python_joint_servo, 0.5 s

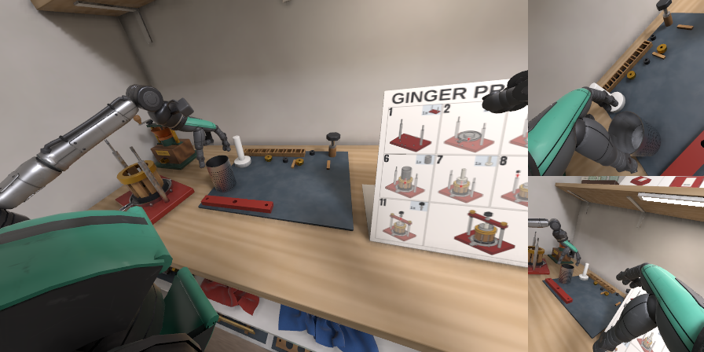R joints 92 62 -48 133 110 -43 20, 375 1 272, -4 64 -77, 49 68 54, 96, tips 15 -12 123, 21 106 124, 4 106 125, -13 107 122, -28 104 102. L joints 102 120 -70 115 94 -70 8, 372 543 133, 0 0 -100, -98 -20 0, 89, tips 15 5 125, 24 -98 126, 6 -98 125, -10 -40 66, -21 -39 60. Torso joints 159. Base. Head 46 26. Camera 169 66 366, 51 64 -57, 70 -70 -17
right.servo_j([1.599, 1.084, -0.830, 2.322, 1.917, -0.756, 0.349])
right.gripper.move(0.096)
right.move_thumb(0.015, -0.012, 0.123)
right.move_index(0.021, 0.106, 0.124)
right.move_middle(0.004, 0.106, 0.125)
right.move_ring(-0.013, 0.107, 0.122)
right.move_little(-0.028, 0.104, 0.102)
left.servo_j([1.786, 2.092, -1.225, 2.005, 1.636, -1.223, 0.139])
left.gripper.move(0.089)
left.move_thumb(0.015, 0.005, 0.125)
left.move_index(0.024, -0.098, 0.126)
left.move_middle(0.006, -0.098, 0.125)
left.move_ring(-0.010, -0.040, 0.066)
left.move_little(-0.021, -0.039, 0.060)
torso.move(0.159)
base.move(0.000, 0.000, 0.000)
head.move(0.799, 0.452)

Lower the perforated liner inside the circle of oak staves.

left.servo_j([1.775, 2.120, -1.288, 2.029, 1.625, -1.146, 0.137])
head.move(0.797, 0.450)
